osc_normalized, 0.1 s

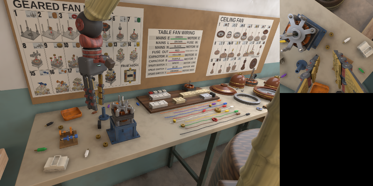R 360 530 175, 0 -1 -100, -87 50 0, 34. Camera -174 368 459, 91 -1 -41, 1 -100 4

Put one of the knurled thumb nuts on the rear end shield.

[-0.001, 0.007, -0.094, 0.002, 0.006, 0.030, 0.49]
